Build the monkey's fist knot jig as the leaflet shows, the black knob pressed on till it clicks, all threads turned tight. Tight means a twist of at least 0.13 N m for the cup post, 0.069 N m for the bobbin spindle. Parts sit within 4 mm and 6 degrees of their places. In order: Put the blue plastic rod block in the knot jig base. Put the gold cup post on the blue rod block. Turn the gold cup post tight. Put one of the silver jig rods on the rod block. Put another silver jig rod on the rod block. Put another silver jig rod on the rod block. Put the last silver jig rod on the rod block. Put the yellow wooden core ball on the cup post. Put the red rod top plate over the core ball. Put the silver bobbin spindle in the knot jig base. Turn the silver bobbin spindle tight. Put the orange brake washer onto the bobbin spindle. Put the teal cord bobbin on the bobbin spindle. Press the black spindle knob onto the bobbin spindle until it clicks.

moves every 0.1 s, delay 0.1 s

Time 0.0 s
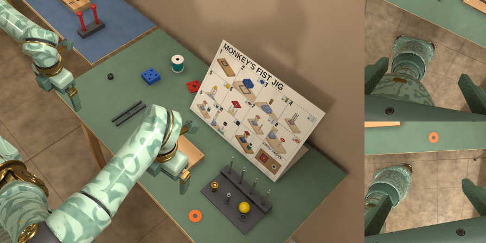C555 R497706348500600500580500440110e455650289 L423716414500600499580500440110e363660456

hold
R499500499
R500501497501501501500
R500504495502503501500e501508493
R500507491503505502500e502513488 L499499499
R499511489504506504500e503518484
R499515488504507505500e505524482
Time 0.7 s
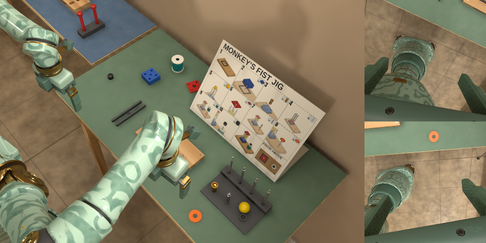C555 R497708345497600504577505436110e456655284 L423716414500600499580499440110e363660456

R498519489505508506500e507529482
R497523493506507507500e508534482
R495526497505506507500e511538485
R493528503504505508500e515541490
R492528511504504508500e518543495
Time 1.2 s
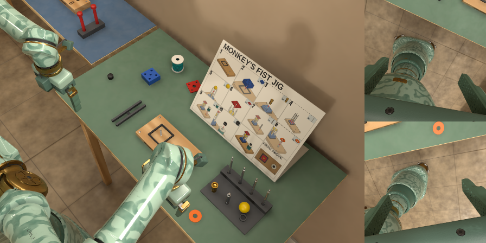C555 R496720342486598514567520428110e461675276 L422716414500600499580499440110e363660456

R491527518504501508500e521544501
R489525524502499507500e523540508
R488521529501497505500e524536514
R487516533499496503500e526532520
R487511535498494501500e527523527
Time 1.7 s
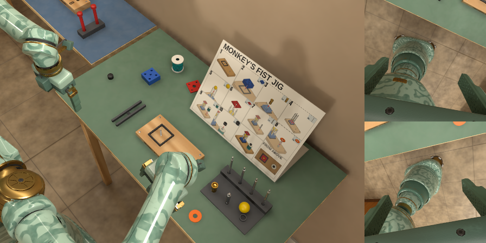C555 R490733354475595518564531430110e473695281 L423716414500600499580499440110e363660456

R488507534497493498500e525514530
R489503532496494496500e523509531
R490498530496494494500e520502531 Le500499499
R492495527496494492500e518496530
R494492523496495491500e514490528 Le499500500
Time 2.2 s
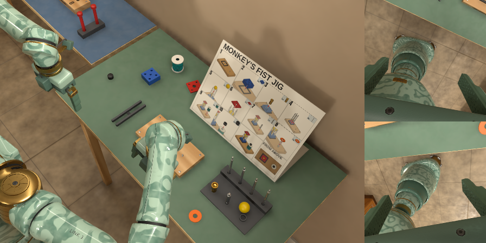C555 R484735372480598509574521436110e485699298 L423716414500600499580500440110e363660456

R496493519496496491500e512488524
R498492515496497491500e509489520
R498492511497498492500e505488517 Le499499500
R498493507498499493500e503490512
R499495505499499495500e502494508
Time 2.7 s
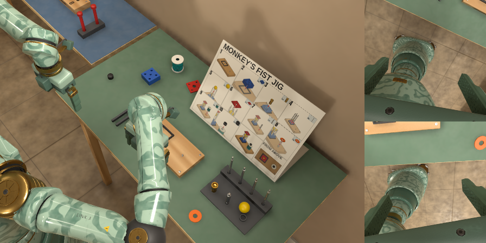C555 R483731380496600501579504439110e489693309 L422716414500600499580499440110e363660456

R500497503499499497500e501496505
L500500500
hold
hold
hold
hold
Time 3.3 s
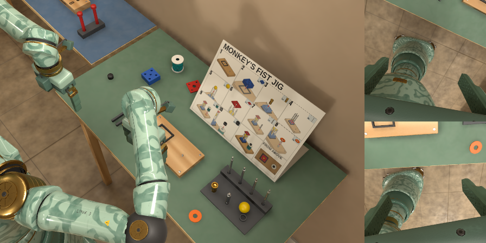C555 R483730381500600500580500440110e489692310 L423716414500600499580500440110e363660456

hold
B502498499
B505495498
B508492496
B511490495
B515487493
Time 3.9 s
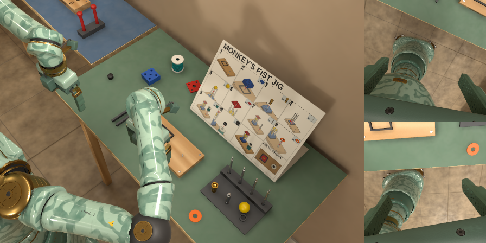C555 R487730381500600500579500439110e493692309 L428716414500600499579499439110e368660457

B518484492
B520481491
B522479490
B524477489
B525475488
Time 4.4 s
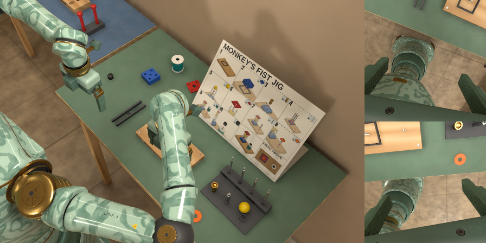C555 R503730378500600500577500436110e507692307 L445716414500600499577499436110e387660459

B527474487
B528473487
B529473486
B529473486
B528473487
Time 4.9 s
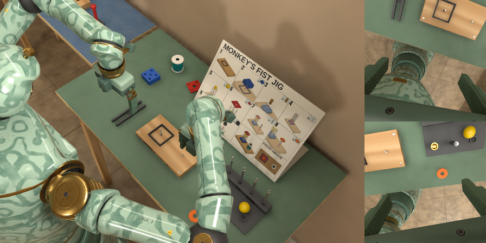C555 R525730374500600500574500432110e524692303 L468716413500600499573500432110e412660460

B527473488
B527474488
B526476488
B524478489
B521480490
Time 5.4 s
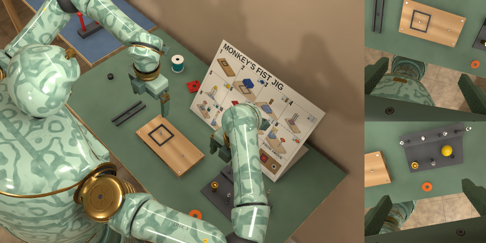C555 R545730370500600500571500429110e541692298 L490716411500600499570500429110e436660461

B519482491
B516484492
B513487493
B511490495
B508493497
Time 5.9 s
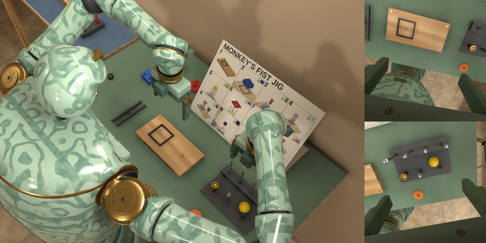C555 R556730366500600500569500427110e551692295 L503716409500600499568500427110e450660460

hold
hold
hold
hold
hold
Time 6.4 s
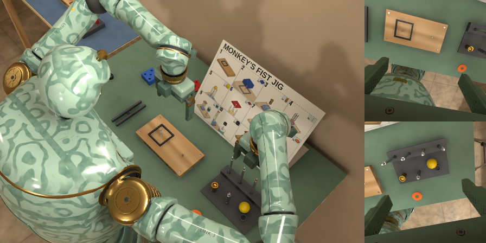C555 R557730366500600500569500427110e552692295 L503716409500600499568499427110e452660460

L499503505500498500500
L496506511500495500497
L492512521500490500500
L490518530500486500497
L489523538500482500500
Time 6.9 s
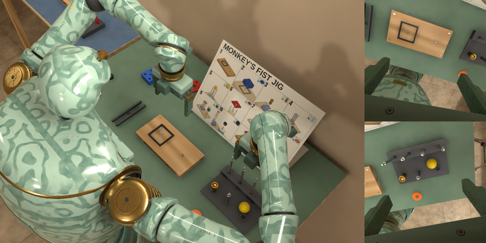C555 R557730366500600500569500427110e552692295 L501721417500600499578500437104e447663467

L487525542500480500496
L486526543500479500500
L486526544501479500497
L486526544501479500500
L486526544500479500497
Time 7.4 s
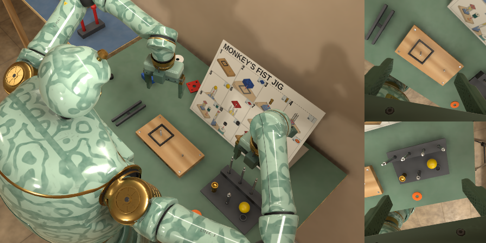C555 R557730366500600500569500427110e552692295 L494735441500600499596500471097e434672482

L486526544500479500500
L486527544501479500497
L487526544501480500500
L487526544500480500497
L487526543500479500500
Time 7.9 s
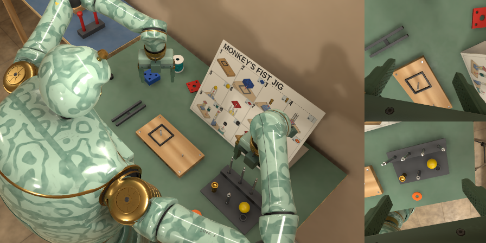C555 R557730366500600500569500427110e552692295 L486750465500600499600500510088e419682491

L486526544501479500497
L486526544501479500500
L486526543501479500497
L488527542501480500500
L488528539500482500500
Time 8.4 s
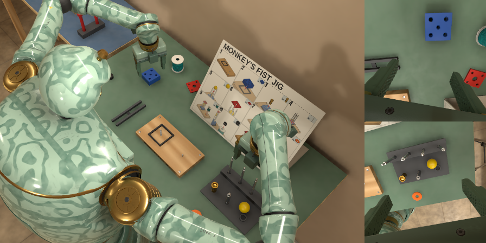C555 R557730366500600500569500427110e552692295 L479765488500600500588500547082e409691495

L490528532500485500500
L492528524501488500500
L496523514501493500500
L499516505
L500508501
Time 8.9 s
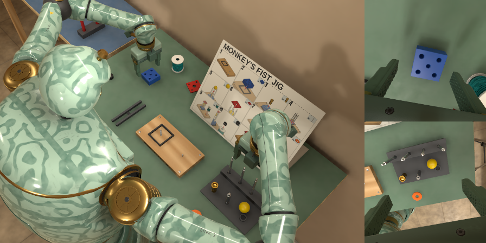C555 R557730366500600500569500427110e552692295 L475778499500600500578500563082e407698496

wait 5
L500499499
hold
hold
hold
L502504500
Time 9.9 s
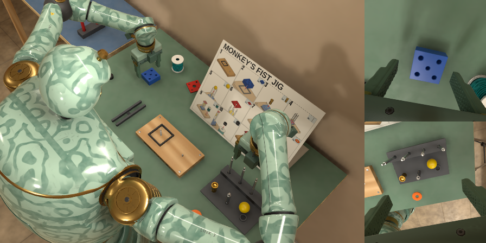C555 R557730366500600500569500427110e552692295 L476779499500600500578500562082e407699496

L504509500
L504515500
L503518500
L501516499
L500510500
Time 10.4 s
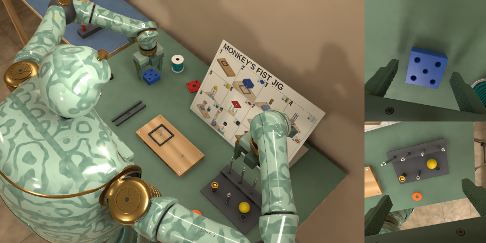C555 R557730366500600500569500427110e552692295 L477785499500600500578500562082e410703496

L500504500
hold
L499500499
L499500500500500500460
L499500500500500500460
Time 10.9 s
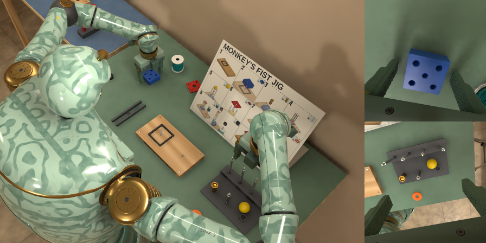C555 R557730366500600500569500427110e552692295 L477787499500600500578500562078e410704496

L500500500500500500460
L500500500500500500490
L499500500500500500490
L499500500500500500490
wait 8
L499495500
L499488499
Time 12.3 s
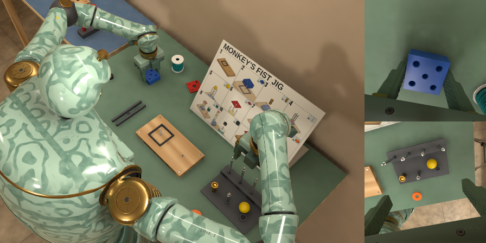C555 R557730366500600500569500427110e552692295 L477787499500600500578500562056e410703496

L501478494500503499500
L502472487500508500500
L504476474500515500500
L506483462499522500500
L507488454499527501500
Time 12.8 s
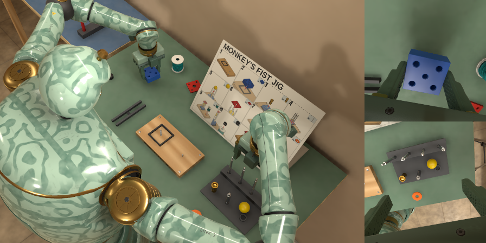C555 R557730366500600500569500427110e552692295 L479776489501600500590499544056e410697496

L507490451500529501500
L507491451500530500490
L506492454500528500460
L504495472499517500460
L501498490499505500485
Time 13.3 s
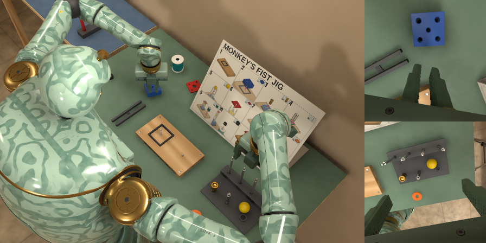C555 R557730366500600500569500427110e552692295 L483771466500600500600500498000e419693494

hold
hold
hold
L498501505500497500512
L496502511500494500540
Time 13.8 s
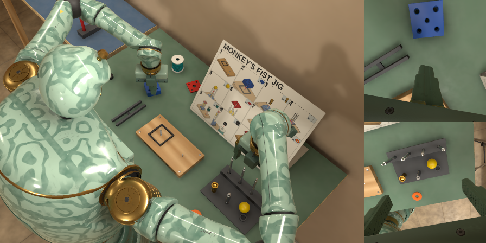C555 R557730366500600500569500427110e552692295 L482772467500600500600500499011e419693494

L494505520500489500531
L493507528500485500533
L492509531500483500500
L492510529501483500509
L494511521501488500500
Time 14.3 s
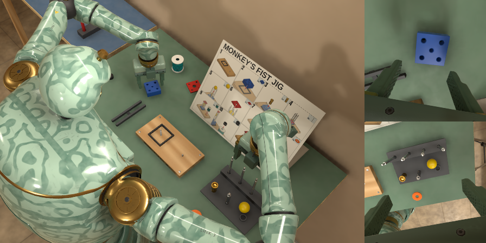C555 R557730366500600500569500427110e552692295 L479776480500600500597500526080e412696496

L497510512500494500500
L499505505500497500500
hold
hold
hold
hold
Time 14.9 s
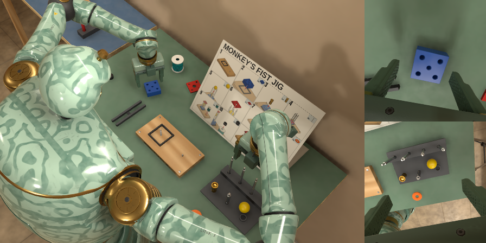C555 R557730366500600500569500427110e552692295 L478778484500600500595500532080e411698496

L502504499500501500500
L505509499
L505515499500501499500
L503519499
L501516500
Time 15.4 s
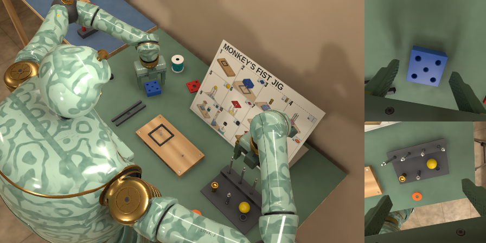C555 R557730366500600500569500427110e552692295 L480785483500600500595500530080e413701495

L500510500500500500500
L500505500
L500501500
hold
L500499500500500500460
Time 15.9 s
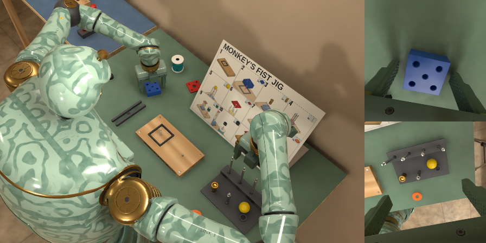C555 R557730366500600500569500427110e552692295 L480788483500600500595500530080e414703495

L500500500500500500460
L500500499500500500460
L499500499500500500490
L499500500500500500490
L499500500500500500490
L500500500
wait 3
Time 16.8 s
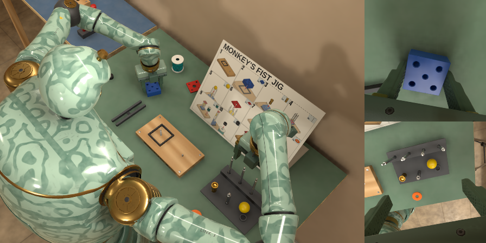C555 R557730366500600500569500427110e552692295 L480788483500600500595500530056e414703495

hold
L499493500
L500486499500501500500
L501476492500504500500
L502471482500509500500
L504474469500518500500
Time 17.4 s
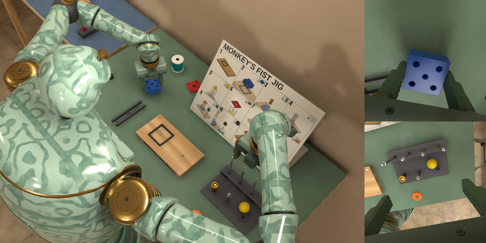C555 R557730366500600500569500427110e552692295 L480779480500600500597500524056e413698495

L506481457500525500500
L507486450500529501500
L507488448500530501500
L507488448500530500500
L507488448500530500500
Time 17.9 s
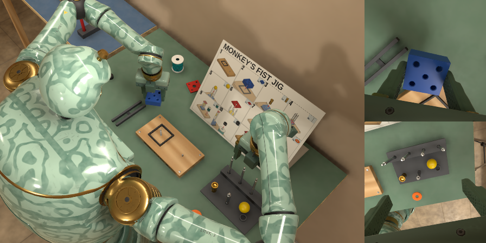C555 R557730366500600500569500427110e552692295 L484771454500600501596500472056e426692491

L508488448500530500500
L508490450499529500500
L506496456499525500500
L504503466500520500500
L502509480500512500500
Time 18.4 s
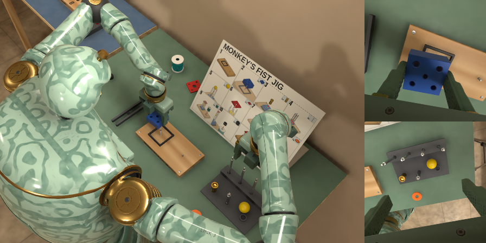C555 R557730366500600500569500427110e552692295 L488768430500600501571500430056e444688482

L501512491499505500500
L500508497
hold
L500499500
hold
hold
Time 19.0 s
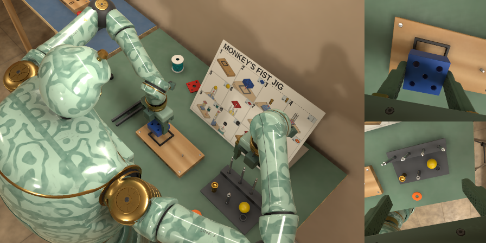C555 R557730366500600500569500427110e552692295 L489771427500600500568500427056e446691481

hold
L502502499500501500500
L504505498
L504507499
L502507500
L500509500
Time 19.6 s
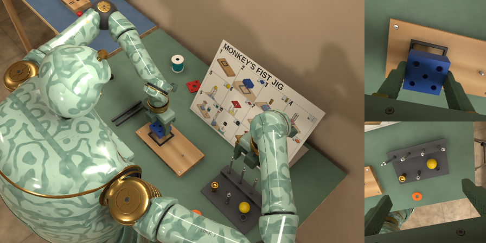C555 R557730366500600500569500427110e552692295 L490774427500600500568500426056e447693480

L499512499
L499515499
L499517500
L499513500
L500508500
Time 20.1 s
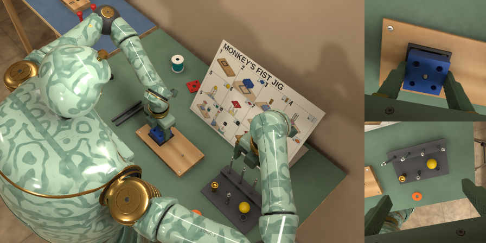C555 R557730366500600500569500427110e552692295 L490782427500600500568500426056e449698479

L500503500
hold
hold
R498503501500498500497 L499501500500500500510
R495508502500495500486 L499500500
R490516505500490500500 L500494500
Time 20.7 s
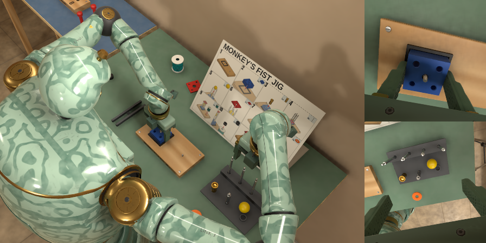C555 R557731366500600500570500429097e552692295 L490783427500600499567500426066e448698480

R485524507500486500485 L500486500
R481532508500482500500 L498476503
R479537510500479500485 L495468507500498500500
R477539511501477500500 L489467516500496500500
R477540511501477500486 L482469526500493500500
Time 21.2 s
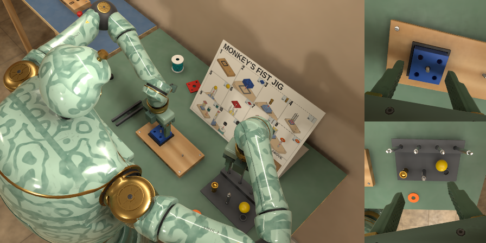C555 R547747371500600499589500454066e554698299 L489771429500600500569499428066e443689483

R477540510501477500500 L477473534500491501500
R478538510500478500491 L475475539500490501500
R482535508500482500500 L474476540500490501500
R486530506501487500500 L474477540501490500500
R492522503501492500500 L474477540501490500500
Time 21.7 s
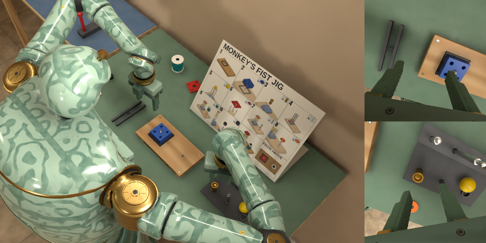C555 R536768376500600499600500491043e557707306 L476757449500600499580499440066e418681492

R496514501 L473477540500489501500
R499506500500499499500 L473477540500489501500
L474477541500490501500
R499500499 L474477541500490501500
L474479539501490501500
